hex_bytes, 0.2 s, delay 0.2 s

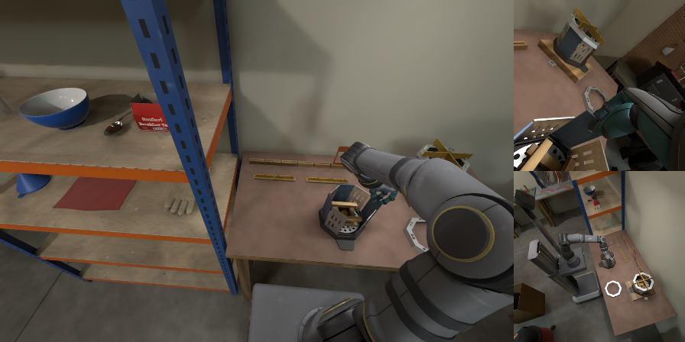R 371 528 368, 9 100 -1, 99 -10 -10, 0, tips 13 33 104, 18 43 106, 4 45 105. Base. Camera 668, 0 73 68, 100 0 0

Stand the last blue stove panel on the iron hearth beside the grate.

7FA7F18157F4809815FFF800800800800800800800800800800800800
